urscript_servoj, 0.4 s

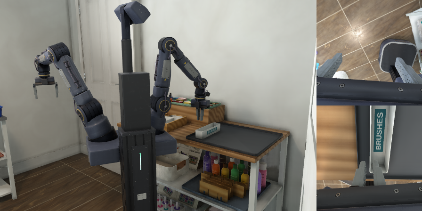R joints 80 -12 -11 128 -2 43 -35, 53 -464 117, 1 0 -100, -82 -58 -1, 13. L joints 19 9 -3 82 -18 82 -20, 399 437 275, 0 0 -100, 0 -100 0, 110. Torso joints 484. Base. Camera -1397 293 552, 93 -31 -21, -32 -95 -2
servoj([1.3889, -0.2016, -0.1987, 2.2403, -0.0330, 0.7540, -0.6157]) # right
rq_move(225) # right
servoj([0.3250, 0.1528, -0.0512, 1.4365, -0.3193, 1.4293, -0.3491]) # left
rq_move(0) # left
set_torso([0.484])
set_base([0.000, 0.000, 0.0000])

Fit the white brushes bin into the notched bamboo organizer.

servoj([1.4194, -0.1665, -0.2708, 2.2022, -0.0008, 0.7530, -0.6401]) # right
set_base([0.000, 0.000, -0.0001])
